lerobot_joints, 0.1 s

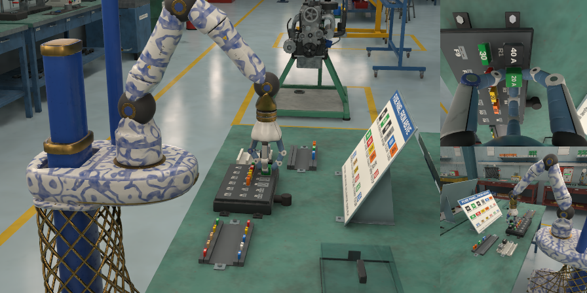R joints 10 21 13 120 -6 39 36, 446 12 61, 1 1 -100, 87 -49 0, 23, tips 0 -21 144, 19 11 144, -14 8 143. Torso joints 525. Base. Camera 630 -1707 705, -18 93 -32, 98 18 -1
{"j1.pos": 10.2, "j2.pos": 20.8, "j3.pos": 13.1, "j4.pos": 120.2, "j5.pos": -6.0, "j6.pos": 39.3, "j7.pos": 36.4, "grip.pos": 16, "thumb_x.pos": 0.0, "thumb_y.pos": -21.0, "thumb_z.pos": 144.4, "index_x.pos": 18.5, "index_y.pos": 11.5, "index_z.pos": 143.9, "middle_x.pos": -13.8, "middle_y.pos": 8.3, "middle_z.pos": 143.0, "t1.pos": 525.2, "forward.pos": 0.0, "left.pos": 0.0, "turn_left.pos": 0.0}

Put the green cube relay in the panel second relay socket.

{"j1.pos": 9.8, "j2.pos": 20.5, "j3.pos": 12.9, "j4.pos": 120.2, "j5.pos": -6.3, "j6.pos": 39.7, "j7.pos": 36.9, "grip.pos": 15, "thumb_x.pos": 0.0, "thumb_y.pos": -21.9, "thumb_z.pos": 144.3, "index_x.pos": 18.6, "index_y.pos": 11.5, "index_z.pos": 143.9, "middle_x.pos": -13.9, "middle_y.pos": 8.3, "middle_z.pos": 143.1, "t1.pos": 524.5, "forward.pos": 0.1, "left.pos": -0.1, "turn_left.pos": 0.0}
